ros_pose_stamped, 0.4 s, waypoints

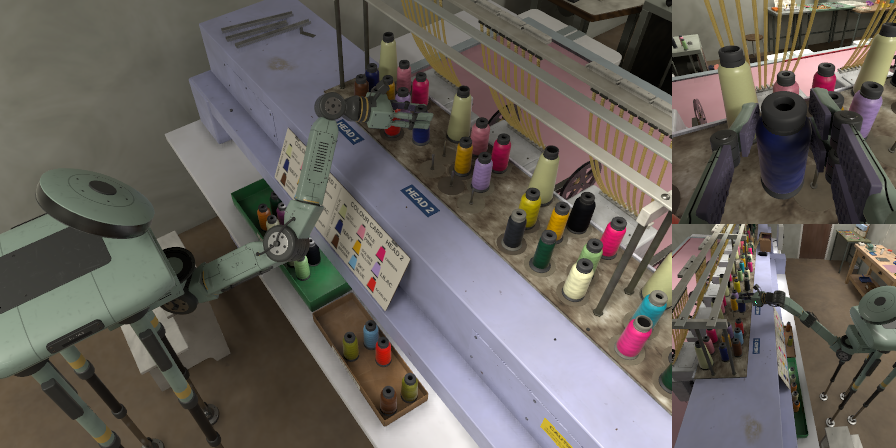R 950 -126 619, 89 -38 -27, -39 -92 0, 42. Base. Camera 185 -1057 1561, 31 59 -75, 85 -53 -7
pose: {position: {x: 0.9500, y: -0.1265, z: 0.6192}, orientation: {x: 0.780, y: -0.161, z: 0.592, w: 0.121}}
gripper: {position: 0.0417}
base: {forward: 0.0000, left: 0.0000, turn_left: 0.000}

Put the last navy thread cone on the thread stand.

pose: {position: {x: 1.0127, y: -0.1535, z: 0.6157}, orientation: {x: 0.776, y: -0.158, z: 0.598, w: 0.123}}
gripper: {position: 0.0199}
